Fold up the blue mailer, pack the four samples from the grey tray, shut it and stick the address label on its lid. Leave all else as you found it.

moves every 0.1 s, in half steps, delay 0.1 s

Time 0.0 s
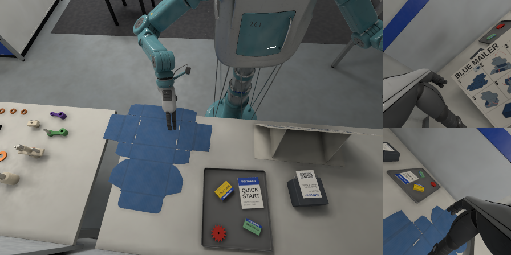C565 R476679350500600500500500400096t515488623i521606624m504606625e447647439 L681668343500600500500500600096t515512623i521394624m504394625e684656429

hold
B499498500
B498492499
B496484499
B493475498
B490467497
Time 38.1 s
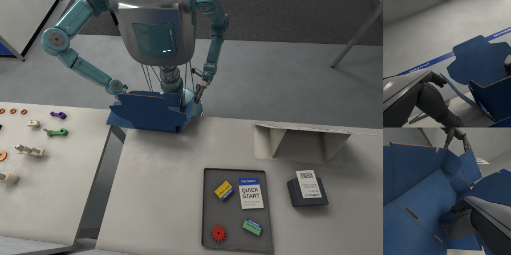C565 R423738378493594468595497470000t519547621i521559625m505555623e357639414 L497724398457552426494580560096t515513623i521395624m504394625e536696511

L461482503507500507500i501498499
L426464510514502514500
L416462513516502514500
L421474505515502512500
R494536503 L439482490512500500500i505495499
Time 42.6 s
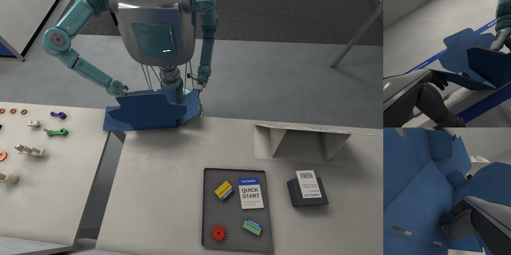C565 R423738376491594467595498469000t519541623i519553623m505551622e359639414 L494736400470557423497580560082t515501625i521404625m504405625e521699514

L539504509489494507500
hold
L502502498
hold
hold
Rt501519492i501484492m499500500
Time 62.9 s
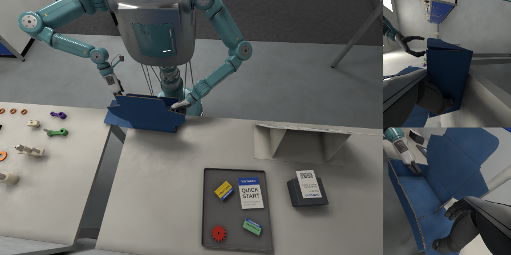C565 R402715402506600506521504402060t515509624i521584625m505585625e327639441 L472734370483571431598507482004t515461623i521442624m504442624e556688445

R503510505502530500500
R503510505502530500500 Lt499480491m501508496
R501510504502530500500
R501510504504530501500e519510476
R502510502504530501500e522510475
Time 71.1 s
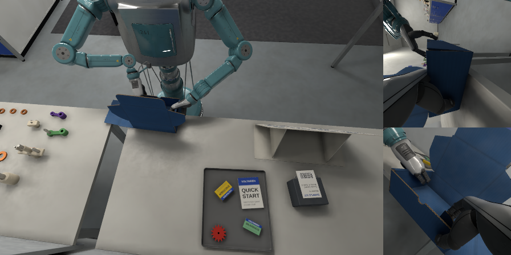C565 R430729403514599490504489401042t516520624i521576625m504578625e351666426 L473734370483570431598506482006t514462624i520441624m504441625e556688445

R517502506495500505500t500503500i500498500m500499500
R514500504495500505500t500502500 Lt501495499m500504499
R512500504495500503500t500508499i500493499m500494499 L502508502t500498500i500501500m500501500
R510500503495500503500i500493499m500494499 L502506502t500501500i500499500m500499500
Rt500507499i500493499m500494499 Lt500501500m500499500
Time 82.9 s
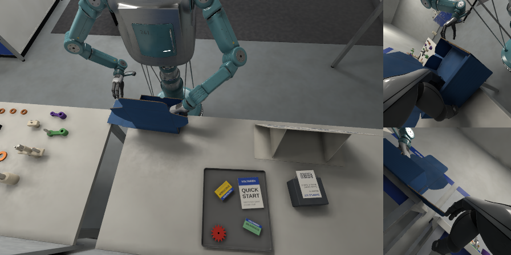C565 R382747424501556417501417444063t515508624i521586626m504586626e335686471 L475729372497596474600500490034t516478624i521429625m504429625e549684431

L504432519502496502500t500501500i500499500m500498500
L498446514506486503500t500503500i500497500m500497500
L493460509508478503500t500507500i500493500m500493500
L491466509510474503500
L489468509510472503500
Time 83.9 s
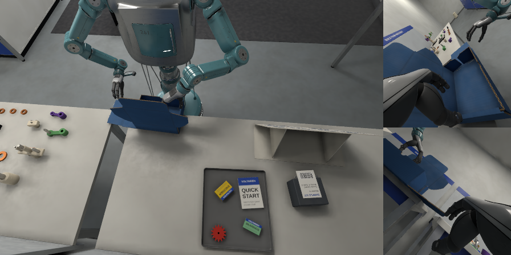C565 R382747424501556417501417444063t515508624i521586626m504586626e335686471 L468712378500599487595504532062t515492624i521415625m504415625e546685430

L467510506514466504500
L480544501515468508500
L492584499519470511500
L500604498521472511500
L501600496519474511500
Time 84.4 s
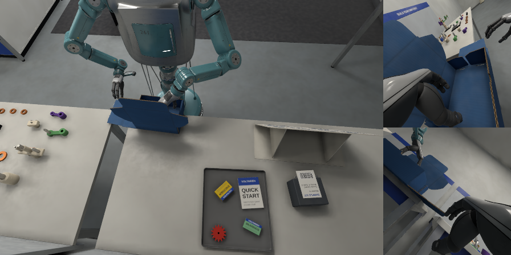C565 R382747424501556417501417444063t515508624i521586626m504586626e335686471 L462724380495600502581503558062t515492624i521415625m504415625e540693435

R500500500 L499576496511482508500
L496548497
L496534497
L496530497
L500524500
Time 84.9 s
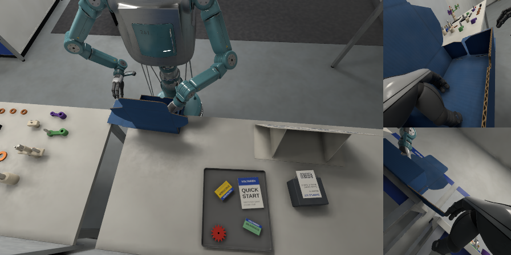C565 R382747424501556417501417444063t515508624i521586626m504586626e335686471 L461739379490599508574502567064t516493624i521415625m504415625e537696439

L502524502m500498501
Lt499496501
hold
R503506496 Lt499494501m500496502
R515542492
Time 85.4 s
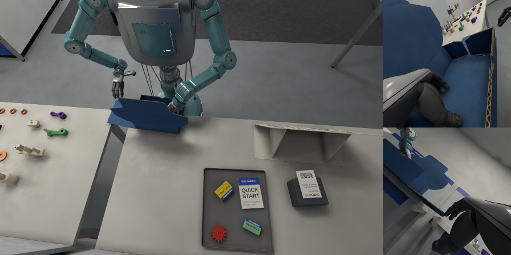C565 R382747424501556417501417444063t515508624i521586626m504586626e335686471 L461739378491599508574502567065t516495624i521415625m504417624e537696438

R528574484500502500500 Lt499494501m501495502
R530558456 Lt499493500
R519520432
R503484446 Lt499492500m500494502
R493460479e470470486 Lt498492500
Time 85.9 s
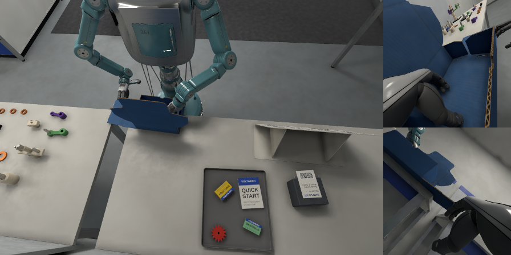C565 R388756414501556417501417444063t515508624i521586626m504586626e344693467 L461739378491599507574502567064t516494624i521415625m505416625e537696438

R494428499506496499500e445448491
R500404498512492500500 Lt498491500m500493502
R507400491520486501500
R515406482526482502500 Lt498490500
R528408473530480502500
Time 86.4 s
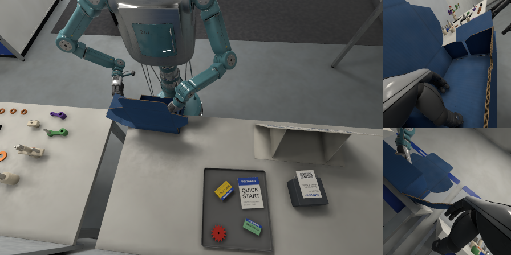C565 R389734413507567426507426433063t515507624i521585626m504585626e328675467 L461738378491599507574502567064t516494624i521415625m504415625e537697438

R539410465530482504500i500500499e463424493
R545426464524484503500i500501499e482450481 Lt497491500m501494501
R547448468520486503500
R544460470518490502500 Lt496491500
R545462468518490502500
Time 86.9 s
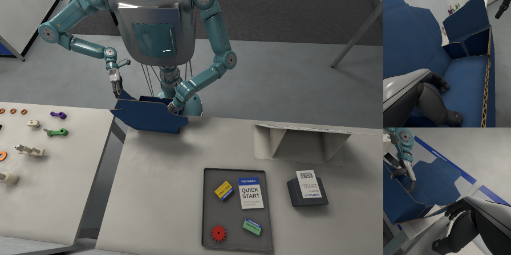C565 R400717406513582444518442421063t515507624i521585625m504586626e323663462 L461738378491599507574502567063t516492624i521415625m504414625e537696439

R545466466521486507500
R545472464527484512500
R545474464530482514500i500501500 Lt495492500
R545476464530480514500e527458421
R543484465528478516500e533456422 Lm501495502
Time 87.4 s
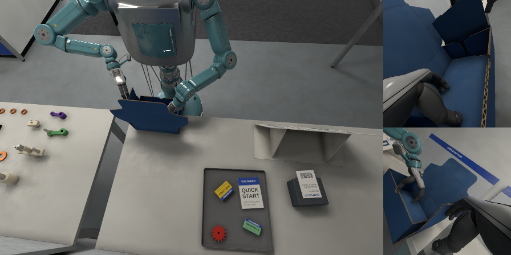C565 R412710398510593465536464414063t515508624i521585625m504586626e327656447 L461738378491599507574502567063t516492624i521415625m504413625e537696439

R541494465526476518500 Lm501496502
R537498465526476518500 Lt495492500
R537500465524476517500
R533508466518474519500
R527520467514470518500i501504501 Lm502496501
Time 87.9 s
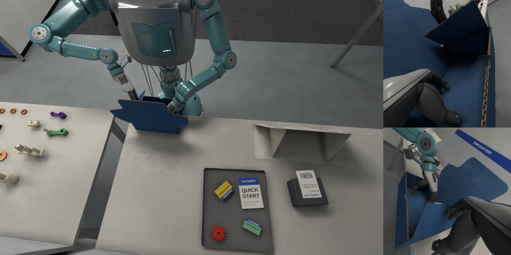C565 R421709391500599485556487418062t515508624i521583625m504586626e335648432 L461738378490599507574503567063t516492625i521415625m504414626e537697439

R520526468509468519500i501505501
R518528470507468519500i500506500m500501500
R510530471504468517500i500505500 Lm501497501
R502532474500468512500e523484481 Lt494491499
R497534477496466512500i500503500e520488485 Lm500498501
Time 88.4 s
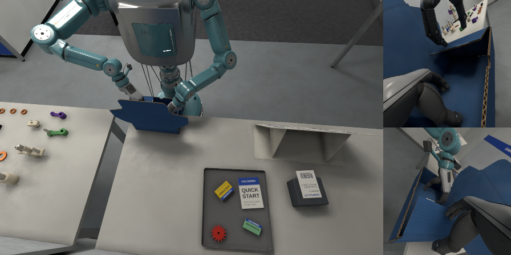C565 R425716384487599489580504440065t515508624i521588626m504586626e346641422 L461738378490599507574502567063t516492625i521415625m505413626e537697439

R497534479496466512500t500503500i500500499m500497500e520486485
R496532483495466507500t500504500i500497500m500496500 Lm500499501
R496530487495466503500i500496500
R495530489494464503500t500501500i500499500m500499500 Lt496493500
R495528489494466503500t501508500i500494500m500498500 Lm500499501
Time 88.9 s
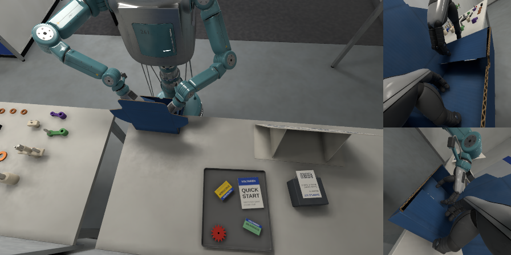C565 R424723380486597479595506468058t515511624i521586625m504582625e350638419 L461738378490599507574503567062t513491624i521415625m504413625e537697439

R495526489496476501500t501521497i500486499m500493499 Lm500499501
R495526491500488500500t503535492i499476497m500488498 Lt497494500
R493528495500492498500t503539487i499471494m500484496 Lt498494500m500500501
R497526495500492498500t502529491i500482496m500491498
R503530496501494496500t503532488i500485496m500491498 Lt498494500
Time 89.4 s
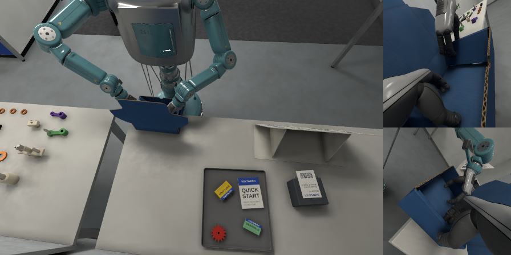C565 R421729379489596475598506481021t515530622i520564623m504567622e352637418 L461738378491599507574502567062t513491624i521415625m504414625e537696438

R506532497t503526491i500487496m500492499 Lt499494500
R504534501t503518495i500494499m500496500
R502540500502500498500t503519495 Lt500495500
R500540500502500498500t505531487i500488496m500496499 Lt501495500
R496530499t506533486i500486496 Lm501500500
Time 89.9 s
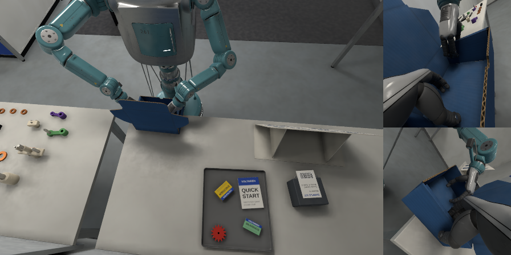C565 R422732378492596474598503482019t513529623i520562622m504563622e352640418 L461738378491599507574503567062t513491624i521415625m504414626e537696438

R494524499502500498500t506538483i500482494m500491498 Lt501496500
R494524499 Lt502496500
R494524499 Lt502497501m501501501
R492524499
R492522499502498500500 Lt502497501
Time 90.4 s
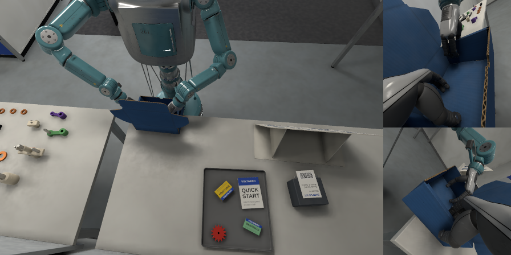C565 R421732378495596474598501483018t513530623i521563623m504563623e350640418 L461738378491599507574502567062t514491624i521415625m505414625e537696438

R490522499 Lm500501500
R490522499
Lt502498500
R490520499504502501500 Lt503498500
R488520498 Lm499502500
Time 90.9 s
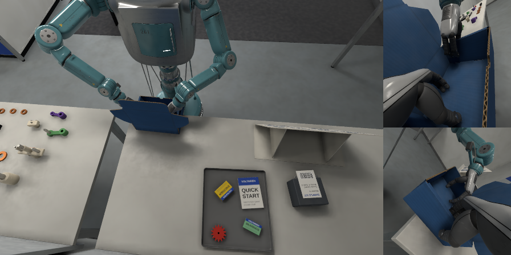C565 R421732378497596474599499484016t514532622i521563623m504564624e350639419 L461738378491599507574502567062t514491624i521415625m505414625e537696438

R490520499502500502500 Lm499502501
Lt503498501
hold
Lt504498501
hold
R490510499e498506502 Lt504499500
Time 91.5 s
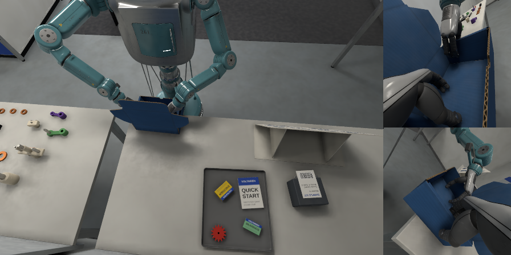C565 R420732378498596473599498484016t514533622i521564623m504564624e350639419 L461738378491599507575502566062t514491625i521415625m504414625e537696438

R490502499e495500503
R492502499t506533484i499479492m501488495e498500502
hold
hold
Lt505498500m499500500
Lt505498501
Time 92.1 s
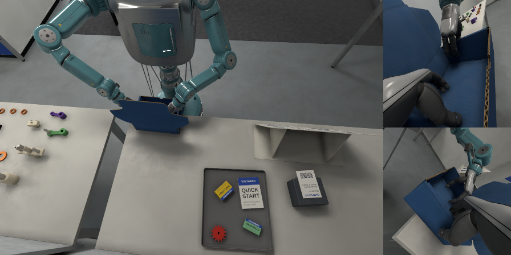C565 R420732378497596474599499484016t515534623i522565624m504565624e349639419 L461738378491599507575503566062t514492624i521415625m505415625e537696438

hold
hold
Lm499500501
hold
hold
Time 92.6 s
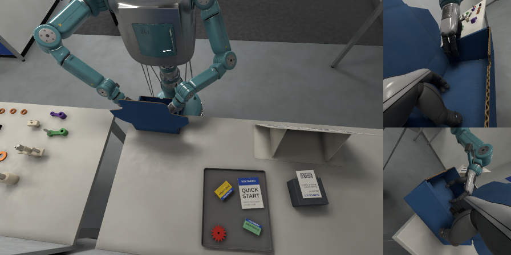C565 R420732378497596474599499484015t515534622i522565624m504565624e349639419 L461738378491599507575502566062t515492625i521415625m504415625e537696438

hold
R496502499t504531484
R496500499
hold
Rt504533484i498478492m500487496 Lm499499501
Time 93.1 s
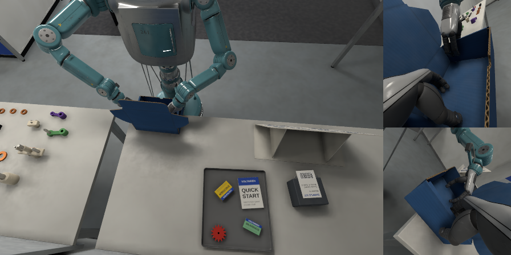C565 R419732378496596474599499484009t515537622i522561623m504562623e349639419 L461738378491599507575502566062t515492625i521415625m504415625e537696438

Lt505498500m499498501
hold
Rt505531483i499480491m501489495
hold
hold
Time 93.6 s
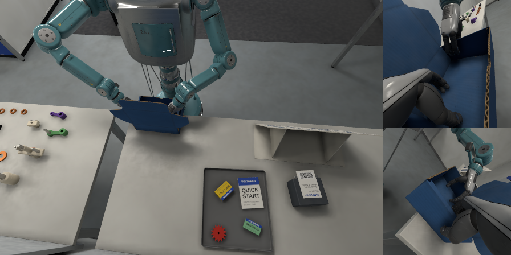C565 R419732379496597474599500484003t514539622i518557623m504558623e349639419 L461738378491599507575502566062t515492624i521415625m504415625e537696438

R504502503486498500500t505526488i503485494m500491497 Lm499497500
R503504505472498500500t504519492i504490496m500494498
R499506506464498501500t503515495i503494498m500496499
R499510506462498501500t503513495i501495498m500496498 Lm500497501
R499512506462498501500t502511496i500496499m500497498
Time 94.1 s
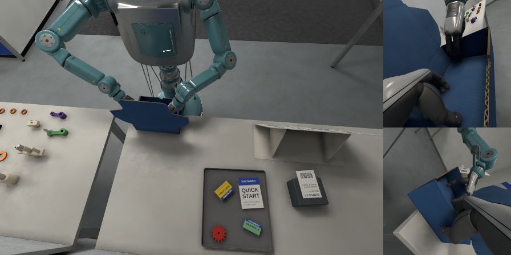C565 R419732379496590456599497486004t514538623i521557623m504558624e340656431 L461739378491599507575502566062t515492624i521415625m503415625e537696438

R499514506462498501500t502510497i500497500
R499516506461496503500t502508498i500498500
R499518506463496503500t502507498m500497499
R497522504478498501500i500498499
R498526502
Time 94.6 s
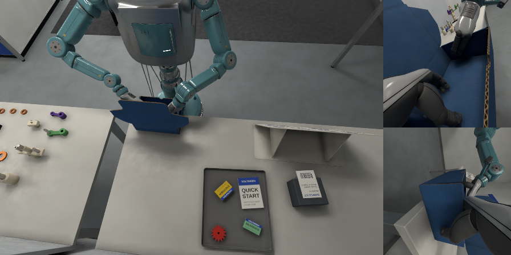C565 R419733379497570429599494490005t513538623i521558624m504558624e337672444 L461738378491599507575502566062t515491624i521415625m504414625e537696438

R498532502i500499499
R498538502t504507498i500498499m500499499 Lt505500500m500498501
R496536501498500502500m500499500 Lt505500501m500498502
R496534501i500499500
hold
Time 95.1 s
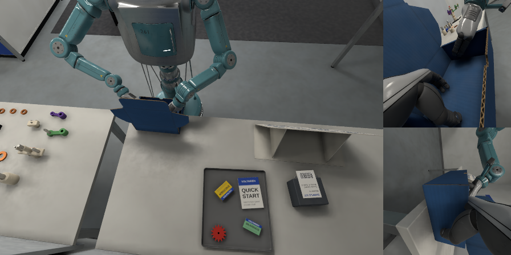C565 R419734379498571430599493489006t512536623i521557623m504558624e337672444 L461738378491599507575503566062t515491624i521415625m504414625e537696438

Lm501498501
Lt505500500
Lt505501500
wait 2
R496524499t505515495i500494498m500497499 L501482506
R496516499t506525489i499488495m501493497 L501440506
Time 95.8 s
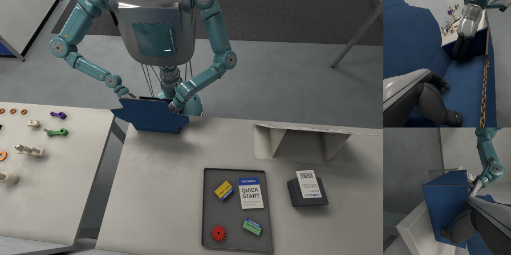C565 R419734379498572431599493489006t512536623i521557624m504558624e337672443 L461738378491599507575502567062t516491624i521415625m504414626e537696438

R496508499t507526488i499487494m501492496 L502408500t499500500
R496500501t507527488i499485494m501491496 L505408505t496500500m499501499
Rt506526488 L505414505m499502499
R496502497m500490496 L512420504500498500500t497503500i500497500m499498499
R496504485496506501500t505520492i500488496m499492497 L538448503500486498500t499509500i500491501m500492500
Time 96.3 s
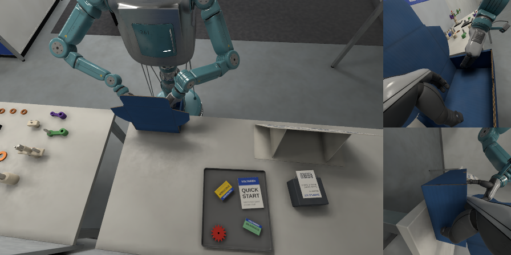C565 R419734379497570429599494490004t512539623i520557624m505558625e337673444 L462717380490599507574502567063t516492625i521415625m504414626e540691432

R494504469498512502500i501488495 L570480501501474496500t499514500i500486500m500486500
R493504459498516502500t506523490i500486494m500491496 L587498502501466494500t500517499i500487500m500483500
R493504451498520502500t506527488i500484493m501490496 L589498500499464494500t500512498i500490499
R491504446498522500500t506527487i499485493m501490495e525512479 L587498500499466494500i500493498
R494502443498522500500t506528487i499484493m500489495 L587498502499466494500
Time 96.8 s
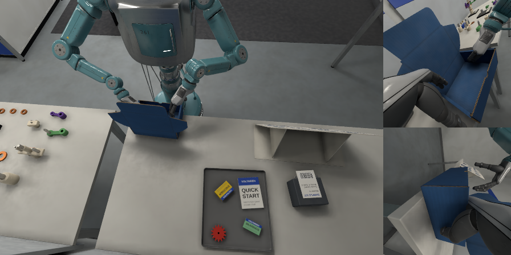C565 R418734372489570429598494479004t513538623i521556624m504558625e340674442 L479711380492600505557500582096t515510624i521398625m504396626e551689439

R496502441498524502500t505525489i498486494m500490496 L587498502499464494500
R494502437498524502500t505521492i499489496m500491497 L587498500499464494500i500497499
R495502435498526502500t505524490i500487495m501491496 L587498500499466494500
R497502435496526501500t506527488i500485494m501489495 L587498502499466494500
R499502435496526501500t506528487i499484493 L587498502497466494500
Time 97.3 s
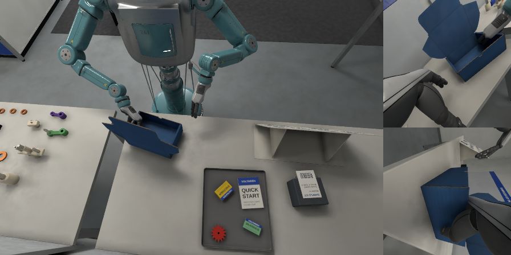C565 R415734354473570434590494457004t512538623i521556624m504558625e351678434 L505710380497600501526500597096t515512623i521396625m504394626e565683452

R501500436498524502500t506529486 L586498504499464494500
R500500437498524500500 L585500514501464496500
R502500440498524500500 L586502524500464498500
R502500444500522500500e555496469 L585502532500464498500
R503500448500518500500e554492471 L583502531500464498500e524472560
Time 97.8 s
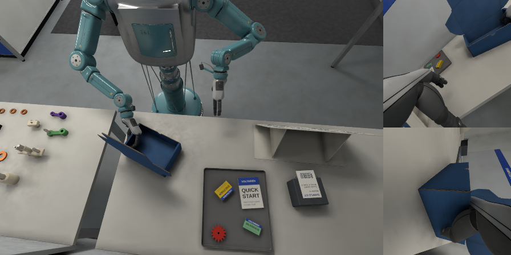C565 R415734339460569440580494440003t512538623i521555624m505558625e363680428 L525710383499600500496500600096t515512623i521395625m504394626e573676461

R502500452498516502500t507526488i499488495m500490495e552494477 L583504531500464500500e516480559
R503500462498514500500t506523490i499490496m500491496 L583504531500464500500e510488560
R501500478500510500500t506522491i499491496 L583504531500464498500
Rt505518493i499492497m500493497 L583504531500464498500
Rt501506498i500497499m500497499 L582504533502464498500
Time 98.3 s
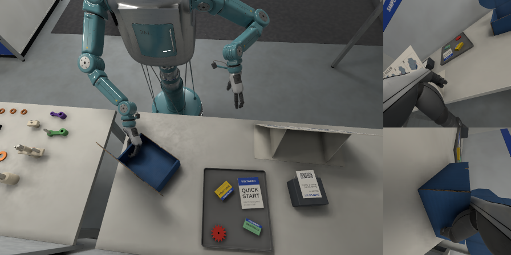C565 R415734329452570446571494429004t512538623i521556624m504558625e375678422 L549711392500600499461501592096t515512623i521395625m504394626e576672480

R502496502t500499500i501500500m500501500 L579504531502466500500
R507474505505500495500t500499500i500501500 L550502519500478500500
R513448508511502491500t500499500i500502500m500502500
R513434510516504488500t500499500i500503500m500503500
R515434510516504488500t500498500
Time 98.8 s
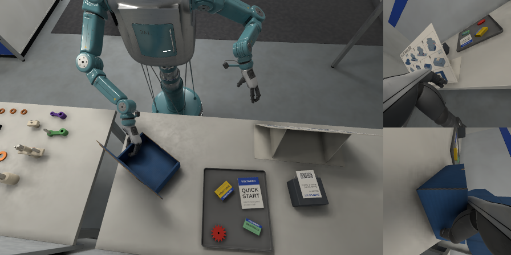C565 R417727330455574450570495428009t511535624i521557624m504560626e371674420 L562711398499600500444500583096t515512623i521395625m504394626e574674487

R518438515516506486500t502491500i500509501m500508500 L500502500
R520442519516508484500t503486500i500515501m500512500
R520444519517510482500t503482500i500520501m500516500
R519446523517510482500t502485500m500513499
R509466550514508484500m500508500e473488504 L500500500
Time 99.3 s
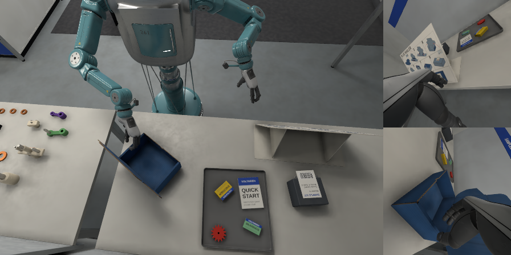C565 R422712335463586465564496423041t514520624i522576625m504575626e369668418 L562711398500600500444500583096t515512623i521395625m504394626e574674487

R494486576512504485500
R484498591510502487500
R483500593510502487500
R486500591510502485500
R486502591510502485500
